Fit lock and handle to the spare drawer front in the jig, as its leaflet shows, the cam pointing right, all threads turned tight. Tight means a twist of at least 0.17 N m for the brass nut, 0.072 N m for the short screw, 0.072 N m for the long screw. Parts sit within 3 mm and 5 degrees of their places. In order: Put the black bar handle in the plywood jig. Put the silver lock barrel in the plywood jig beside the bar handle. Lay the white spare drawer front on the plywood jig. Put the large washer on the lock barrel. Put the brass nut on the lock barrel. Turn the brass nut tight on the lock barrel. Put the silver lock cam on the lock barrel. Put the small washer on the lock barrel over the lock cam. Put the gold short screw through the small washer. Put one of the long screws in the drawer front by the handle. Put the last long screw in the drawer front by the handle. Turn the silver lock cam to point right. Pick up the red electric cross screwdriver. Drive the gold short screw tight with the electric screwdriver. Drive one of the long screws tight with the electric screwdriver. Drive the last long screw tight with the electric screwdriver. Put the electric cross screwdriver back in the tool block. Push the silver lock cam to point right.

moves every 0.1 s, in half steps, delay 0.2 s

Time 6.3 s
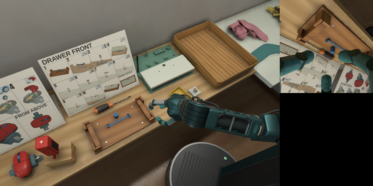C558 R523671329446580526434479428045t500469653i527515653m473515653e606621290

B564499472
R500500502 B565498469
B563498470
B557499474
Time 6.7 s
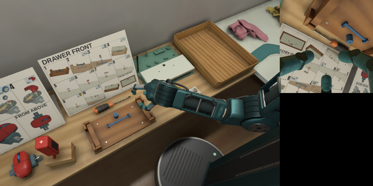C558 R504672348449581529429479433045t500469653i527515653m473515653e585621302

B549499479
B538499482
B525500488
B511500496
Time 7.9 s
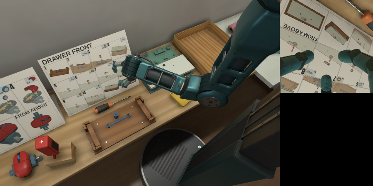C558 R485671374452581534422479441045t500469653i527515653m473515653e560621320

hold
hold
R510472514500502500500
R523446534498506499500
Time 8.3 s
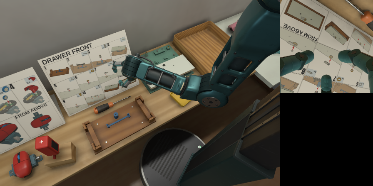C558 R485671374452581534422479441045t500469653i527515653m473515653e560621320

R543440559502516500500
R561452580506526499500
R572470593503532495500
R572482602492534494500
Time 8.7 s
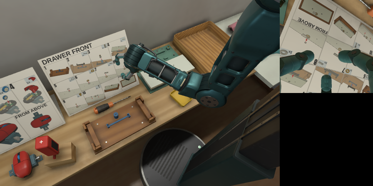C558 R489663381454581537419479445045t500469653i527515653m473515653e560621320

R568496599473528490500
R562504592454518489500
R550508576437504489500
R540508562430494493500
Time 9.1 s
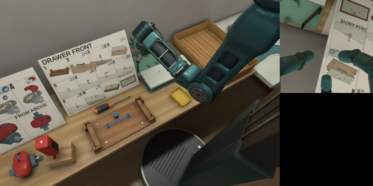C558 R505659401466586539408480465045t500469653i527515653m473515653e554620326

R528506545439496496500
R519504528456502496500
R509502510477502498500
hold
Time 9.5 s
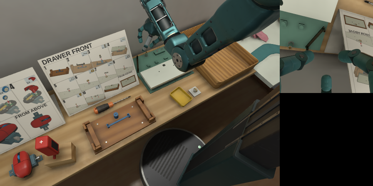C558 R514661413471596497407471477045t500469653i527515653m473515653e544613352

hold
hold
hold
R500508502e500508500
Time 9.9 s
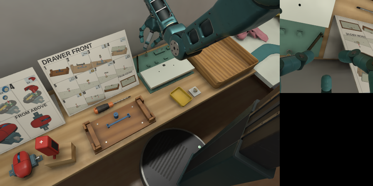C558 R515661414471595487407469481045t500469653i527515653m473515653e542610358

R500522502e498522500
R500536500e498536500
R500548500e500542500
R500554500e500544500
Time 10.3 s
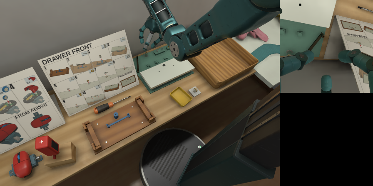C558 R515663414472595487407470481045t500469653i527515653m473515653e542612358

R500550500e500544500
R500546500e500544500
R500542500e500542500
R500540498e500542500
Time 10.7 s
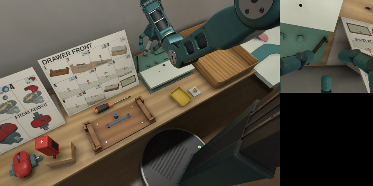C558 R515674414472595487407470481045t500469653i527515653m473515653e543621358

R500538498e500542500
R500540500e500542500
R500542500e498542500
R500536500e499542502
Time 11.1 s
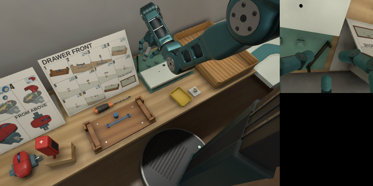C558 R515682414471595488407469481045t500469653i527515653m473515653e543630358

R500522500e499534502
hold
hold
hold
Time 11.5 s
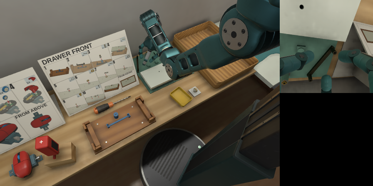C558 R515690414472595487407470481045t500469653i527515653m473515653e542638358

hold
hold
R496506499t500505500i496497500m504497500
R491512496500500498500t500510500i491495500m509495500
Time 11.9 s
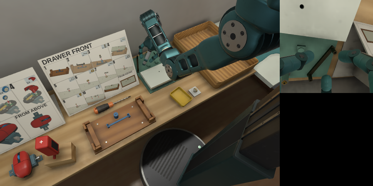C558 R515690414472595488407470481045t500469653i527515653m473515653e542638358

R486516493t500512500i489494500m511494500
R482518492501500498500t500504499i495497498m505497498
R480522493t500512495i485491492m515491492
R480522493501498498500t500502500i499499500m501499500
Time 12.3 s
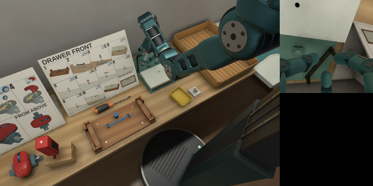C558 R513692413472595487406470481025t500479653i518511653m482511653e542638358

R480522493t500507498i491495497m509495497
R480522493t500512494i485492491m515492491
R482520492502500500500t500499501i501501501m499501501
R484516494t500502500i498499499m502499499
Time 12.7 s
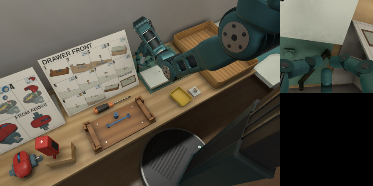C558 R509697412474596488406472479008t500486650i510506649m490506649e540638357

R488512495t500493504i508505505m492505505
R493510498
R496514499501500498500
R498520499t500498501
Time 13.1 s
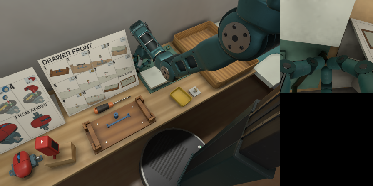C558 R506700410474596489406472479009t500486651i510506650m490506650e538638357

R498522499500498500500
R500518500
R500510502
hold
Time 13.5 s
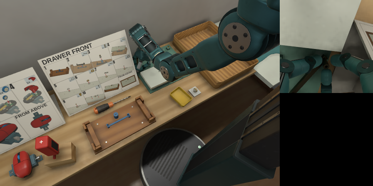C558 R505704410475596489406473478017t500483652i515508652m485508652e537638357

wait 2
Rt500505500i496498500m504498500
hold
Rt500505500i496498500m504498500
Rt500505500i496498500m504498500
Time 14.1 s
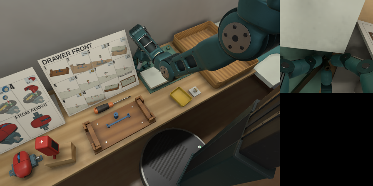C558 R505705410475596489406473478016t500484653i514508652m486508652e537638357

Rt500501500i496497500m504497500
Rt500504498i494497497m506497497
Rt500512493i485491490m515491490
Rt500520488i476486482m524486482
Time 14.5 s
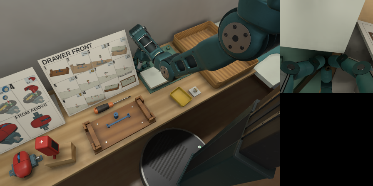C558 R505705410475596489406473478008t500488653i511506653m489506653e537638357

Rt500520487i475486480m525485480
Rt500519488i476486481
hold
Rt500518489
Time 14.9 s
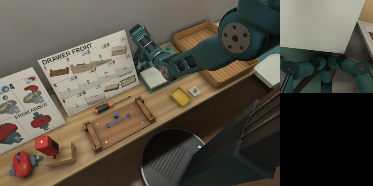C558 R505705410475596489406473478004t500491651i509505652m490506652e537638357

hold
R500496500
R500490500
R503470495502498501500
R509444487508494500500
R519430475521492501500
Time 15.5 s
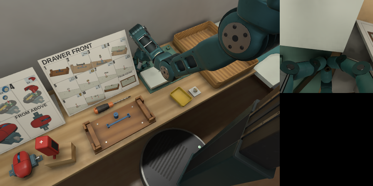C558 R505704410475596489406473478004t500491651i509505652m490506652e537638357

R529430458535490500500
R536440436547488499500
R537448415559482496500
R532456395558474494500
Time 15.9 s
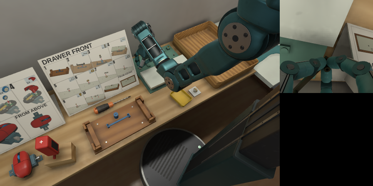C558 R509691406475597502408477470003t500491651i508505651m490506652e543644345

R523466383543464491500
R509476378521452485500
R492484383502446475500i477488483m526485480
R478492392491440471500
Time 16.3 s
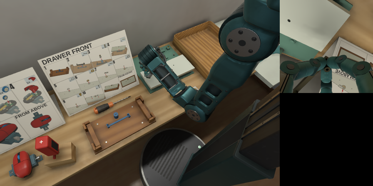C558 R515682389476592531413494452003t500491651i508505651m490506652e562649318

R469498407487432472500
R464504422486426477500
R461508435487424481500
R462512446487424483500
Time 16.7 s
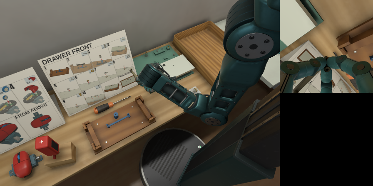C558 R512679363482596522444508417004t500491651i508505651m490506652e571649316

R460516454488424484500t500517490i477488483
R457520459487424482500i477488483
R455526462489424482500i477488483
R454532462489426480500i477488483m526485479
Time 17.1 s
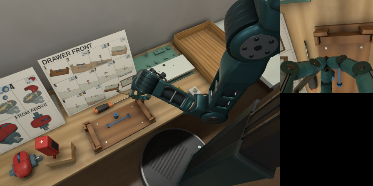C558 R504682351488599505497504400004t500491651i508505651m490506652e570649318

R454540464486428477500i477488483
R460546473484440475500i477488483
R471550482482456476500i477488483
R484538492485476481500i477488483
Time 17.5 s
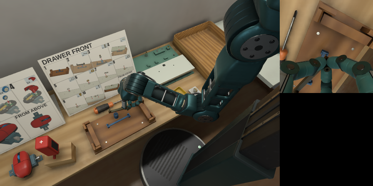C558 R495689343505600494548492413004t500491651i508505651m490506652e562649320

R493518498492490492500i477489483
Ri477489483
Rt499517490i477489483
Rt499517490i477489483
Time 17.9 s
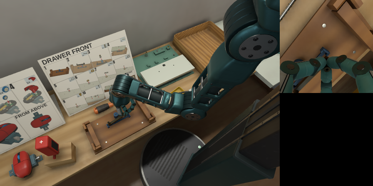C558 R491696340521597486564476427004t500491651i508505651m490506652e553649322

R502506500500504510500t499517490i477489483
R505518497500508525500t499517490i477489483
R509524496498510527500t499517490i477489483
R508522498498506517500t499517490i477489484
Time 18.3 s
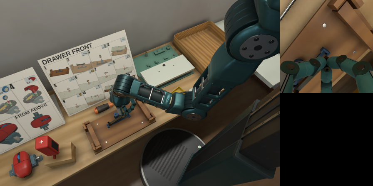C558 R491697340518597486564478426004t500491651i508505651m490506652e555649321

R502518500t499517490i477489484m526484479
R498514500t499517490i477489484
R498510500t499517490i477489484
Rt499517490i477489484
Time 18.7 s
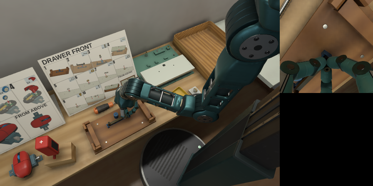C558 R492701339505599485563485423004t500491651i508505651m490506652e563649319

Rt499517490i477489484
Rt499517490i477489484
Rt499517490i477489484
Rt500509496i487494493m514491491
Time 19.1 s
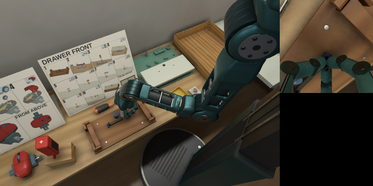C558 R492703339505599485563485424004t500491651i508505651m490506652e564649319

R500500500t500499500i499500500m501500500
Ri501500500m499500500
Rt500499499i501501499m499501499
Rt500499499i501501499m499501499
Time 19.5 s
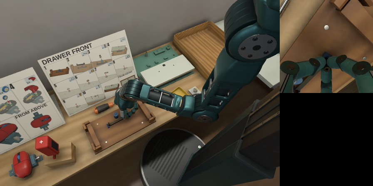C558 R492703339505599485563485424005t500490652i509505652m489506653e564649319

Rt500498500i502501500m499501500
Rt500497500i503501500m498501500
Rt500498500i502501500
Rt500498500i502501500
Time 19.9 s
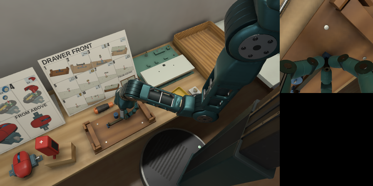C558 R492703339505599485563485424011t500486652i512507651m487508652e564649319

Rt500498501i502501501m499501500
Rt500498501
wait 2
R500492500t500495500i504503500m496502500
R500480502
R502454510503504503500
R507428521508510508500
